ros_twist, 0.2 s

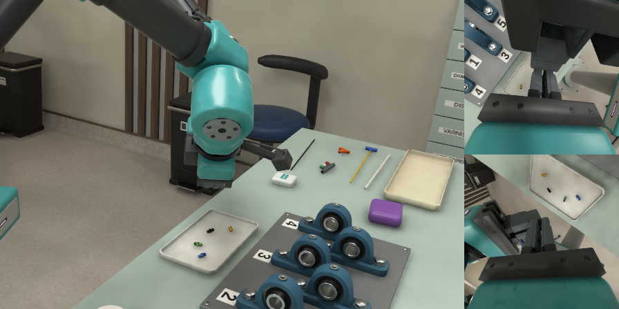R 588 -5 151, -6 57 -82, 7 -82 -57, 6. L 585 24 133, 5 -62 -78, -100 -9 1, 5. Camera 631 -807 521, -2 93 -38, 100 5 7

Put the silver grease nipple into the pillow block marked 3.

right_twist: {linear: {x: 0.000, y: 0.000, z: 0.000}, angular: {x: 0.00, y: 0.00, z: 0.00}}
right_gripper: {position: 0.000}
left_twist: {linear: {x: 0.000, y: 0.000, z: 0.000}, angular: {x: 0.00, y: 0.00, z: 0.00}}
left_gripper: {position: 0.016}
